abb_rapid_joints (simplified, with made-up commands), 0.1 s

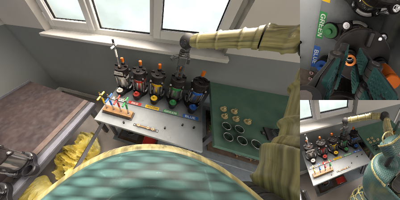R joints 115 37 57 94 -71 -73 -28, 808 -198 325, 0 0 -100, 97 -26 0, 17. Torso joints 660. Base. Camera 127 2 823, 64 2 -77, 3 -100 0
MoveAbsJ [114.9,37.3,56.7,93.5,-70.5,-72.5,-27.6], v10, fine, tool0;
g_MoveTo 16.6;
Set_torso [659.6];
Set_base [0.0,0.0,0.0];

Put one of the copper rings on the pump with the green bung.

MoveAbsJ [114.7,37.5,56.4,93.6,-70.7,-72.2,-27.7], v20, fine, tool0;
g_MoveTo 14.0;
Set_base [-0.1,0.0,0.0];
